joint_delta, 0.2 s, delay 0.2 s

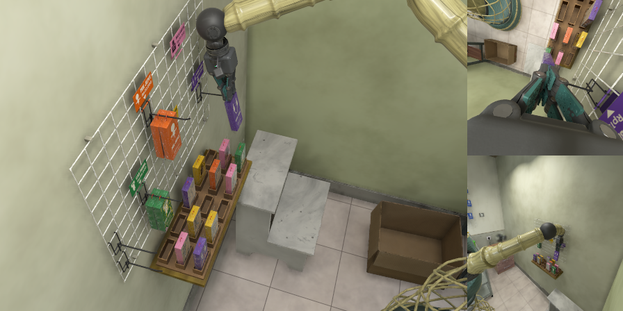R joints 123 42 35 71 129 81 114, 839 -485 381, -18 4 -98, 95 -23 -19, 1. Torso joints 783. Base. Camera 740 496 1301, 5 -62 -78, -100 -8 0

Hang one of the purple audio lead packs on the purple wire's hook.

R499503500505463420510499 B500500500
